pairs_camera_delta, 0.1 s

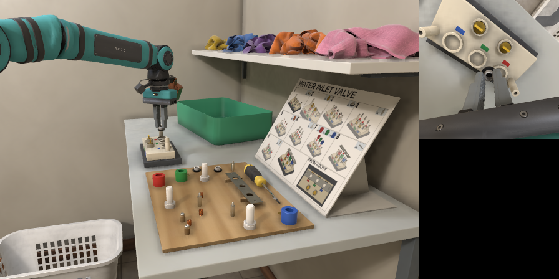R -168 -53 1132, 1 96 28, -90 -11 42, 15. Camera 376, -1 -96 -28

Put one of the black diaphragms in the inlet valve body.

position x=-2 y=+15 z=+31 rotation rx=+0.3 ry=-0.5 rz=-0.2 grip=-15
